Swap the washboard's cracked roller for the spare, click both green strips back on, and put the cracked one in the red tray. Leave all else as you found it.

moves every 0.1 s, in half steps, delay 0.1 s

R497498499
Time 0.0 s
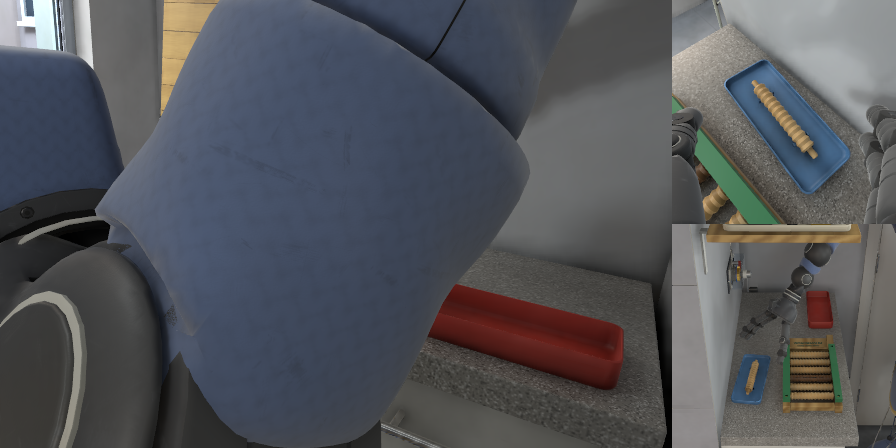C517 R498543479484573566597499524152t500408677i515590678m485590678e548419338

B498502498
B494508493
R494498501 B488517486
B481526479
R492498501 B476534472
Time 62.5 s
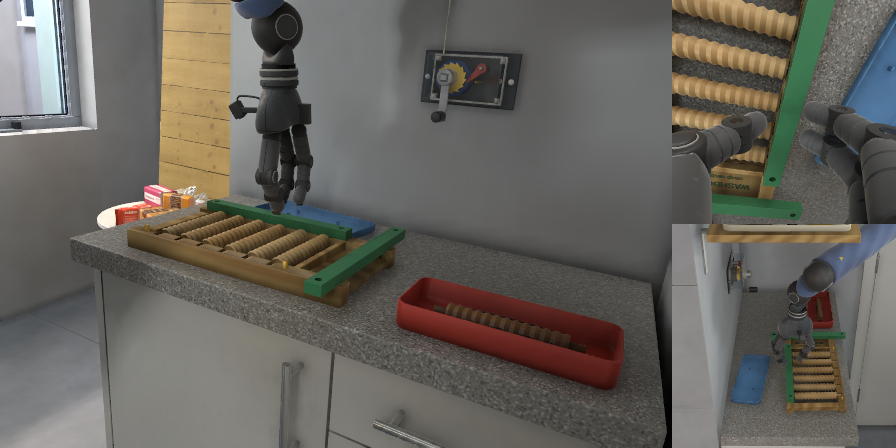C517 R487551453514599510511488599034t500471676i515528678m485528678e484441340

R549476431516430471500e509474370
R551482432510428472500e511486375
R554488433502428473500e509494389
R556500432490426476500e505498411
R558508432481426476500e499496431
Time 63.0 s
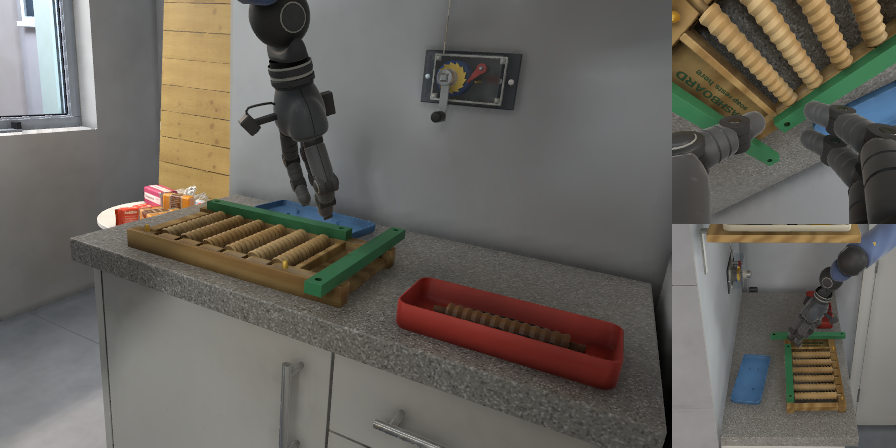C517 R501548436523594525450489586036t500470676i515528678m485528678e485436309

R556510432479428476500e495494443
R549510437480436478500e495496452
R538506453484452483500e496498465
R525504472488468488500
R510502487493484494500
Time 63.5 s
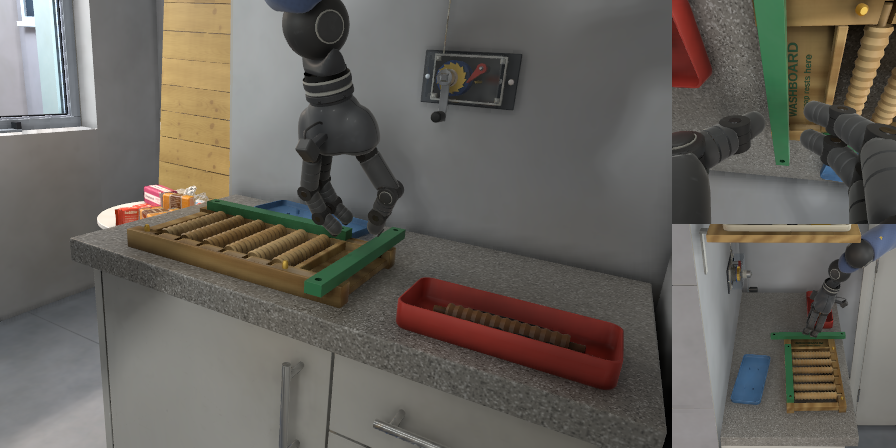C517 R513551421526594523413512548036t500470676i515528678m485528678e483435297

hold
R496498502499500498500
hold
hold
R501500502494500507500i500499500
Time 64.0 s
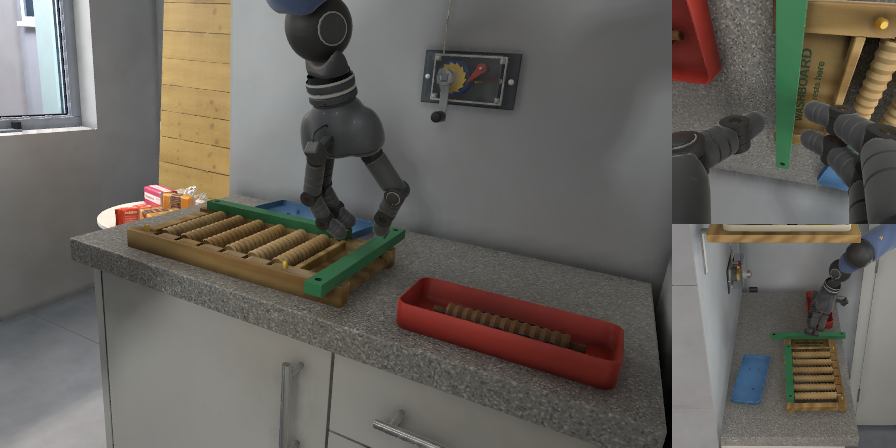C517 R513551421526594523413513548036t500470676i515528678m485528678e483435297

R504506505487500514500
R508514509474500526500
R511520510469500533500
R509522511473502529500e508512590
R503524507482502519500i500501500
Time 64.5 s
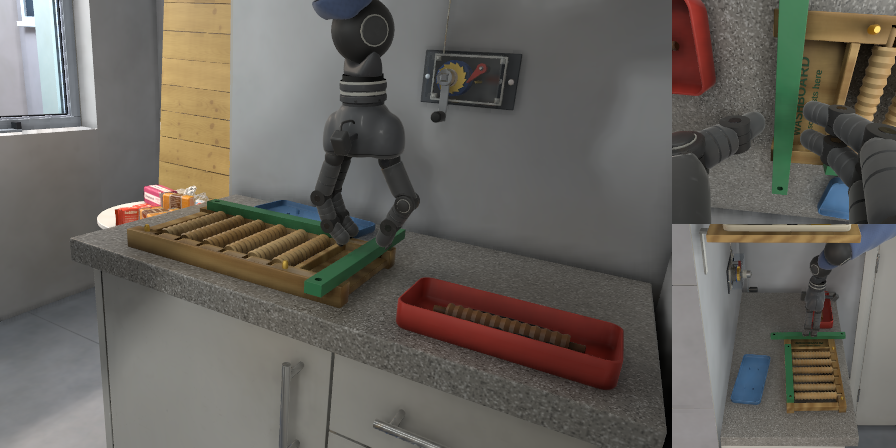C517 R516557423503600502412501547035t500470676i515527678m485528678e486437314

R498522501491500508500
R499520498
R497516499
R498510501t500503500i500496500m500496500
Rt500511500i500489500m500489500
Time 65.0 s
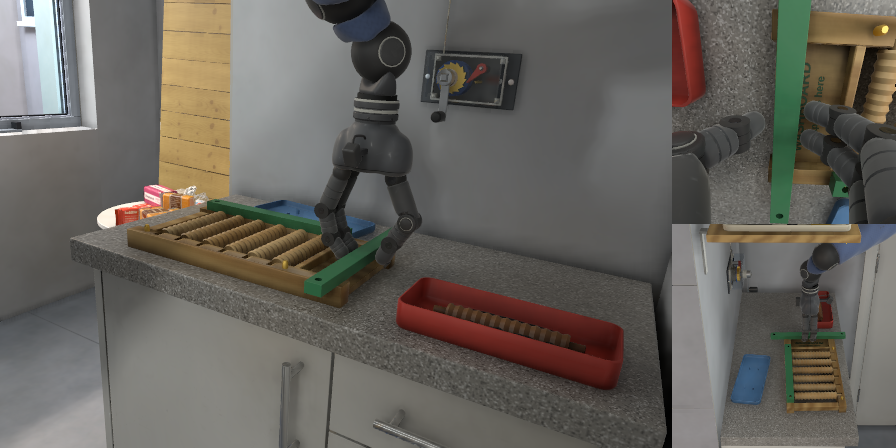C517 R516561422500600500411500546032t500471676i515527678m485526678e488440318

hold
Rt500507498i500493498m500494498
Rt500518492i500485494m500485494
Rt500530484i500476489m500476489
Rt500533483i500474489m500474489
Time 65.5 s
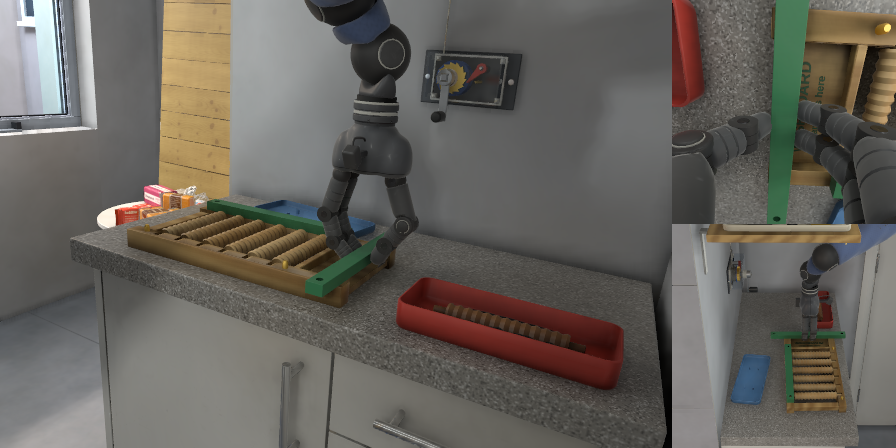C517 R516561422500600500411500546018t500479675i515520677m485519677e488440318

R496494502
R496488502i500474488
R496480502m500474488
R494474502498498501500
R481474502498486501500
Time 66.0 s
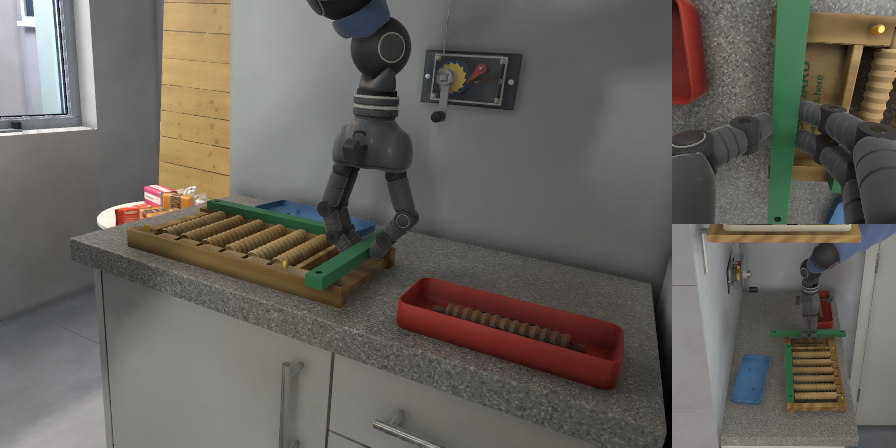C517 R515558422500600500411500546017t500480675i515520677m485520677e486438318

R462478503500470500500
R437482505500452500500e471474499
R420486506500436500500e465468504
R407490505498428501500e465468504
R405492506498424501500e467472504
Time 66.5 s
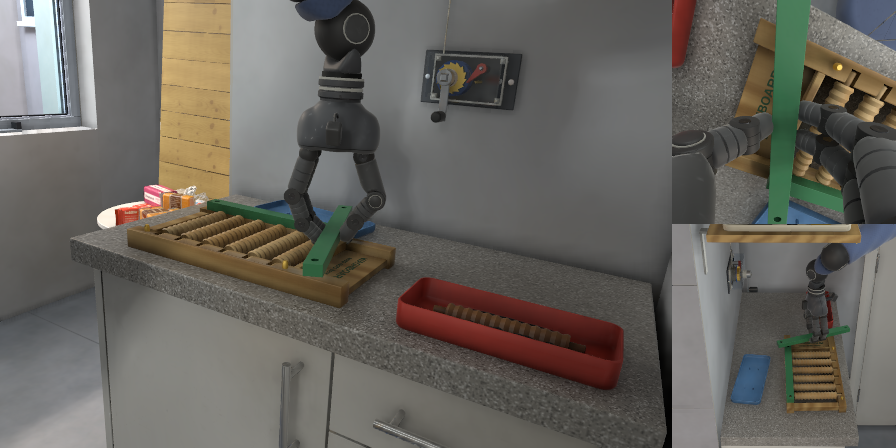C517 R499554424500600499400501500017t500480675i515520677m485520677e478430318

R405496506500424500500e467474505
R405500506501424502500e467476505
R405500506499424503500
R407502505499426503500
R411502506501430502500e472480510
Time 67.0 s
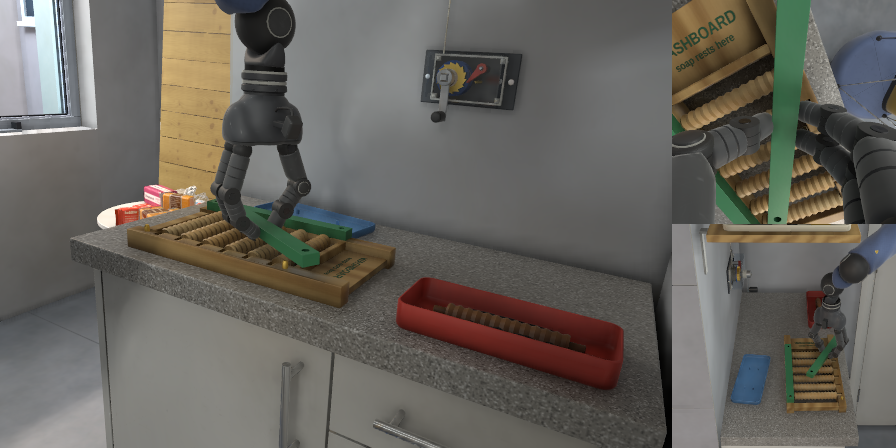C517 R474554425501600499424500435017t500480675i515520677m485520677e468423321

R419504504501436502500
R442506503498454501500
R464510502499470503500
R482510503501486502500
R494508501
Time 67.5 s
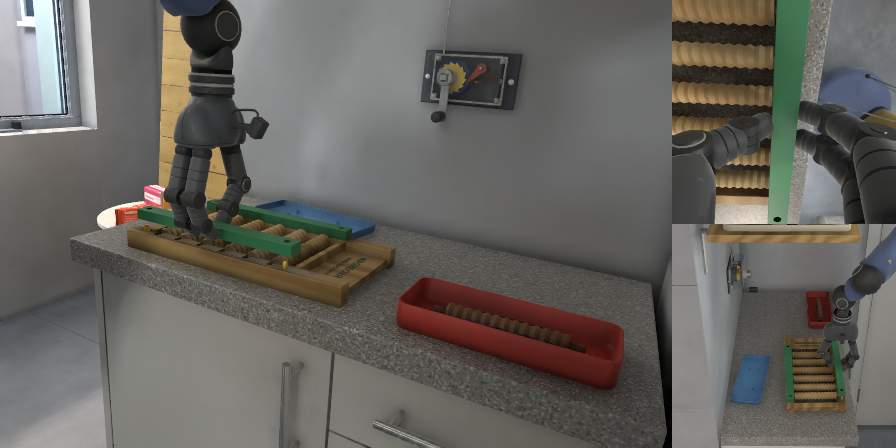C517 R460557426501600499454500411017t500480675i515520677m485520677e463420324

hold
hold
hold
R497500503
R495504504
R495506504500498500500
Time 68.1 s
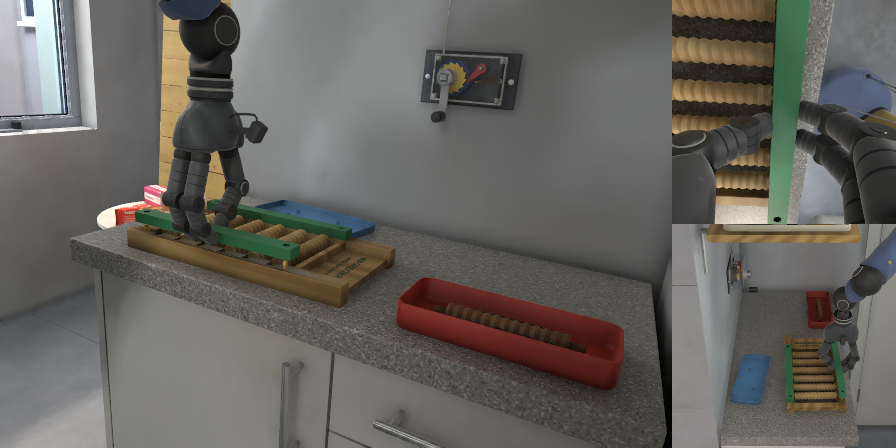C517 R460558426500600499454500411017t500480675i515520677m485520677e464421324

R496506502
R496508502500500500500
R496508502
R498508501
R498508501
